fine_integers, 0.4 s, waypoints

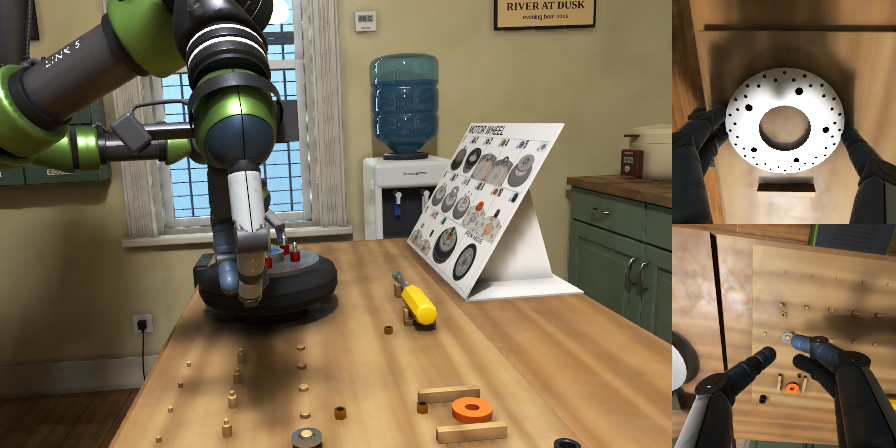R 447 -381 168, 0 0 -100, -20 98 0, 16, tips 0 -17 146, 12 16 147, -12 16 146. L 395 333 28, -1 14 -99, 100 -8 -2, 117, tips 0 69 145, 12 -65 146, -12 -65 146. Base. Camera 486 -800 284, 7 98 -18, 100 -8 -4
44720,-38083,16841,-3164,31254,43,1573,0,-1694,14553,1152,1578,14675,-1152,1599,14641,39535,33326,2770,-22282,-20508,-1420,11688,0,6895,14537,1151,-6535,14608,-1151,-6472,14596,0,0,0

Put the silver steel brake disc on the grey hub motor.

44720,-38090,16838,-3164,31255,46,1567,0,-1690,14504,1152,1654,14687,-1151,1609,14637,39572,33348,3837,-22281,-20516,-1434,9906,0,5335,14746,1151,-5603,14874,-1152,-5469,14820,-5,15,3
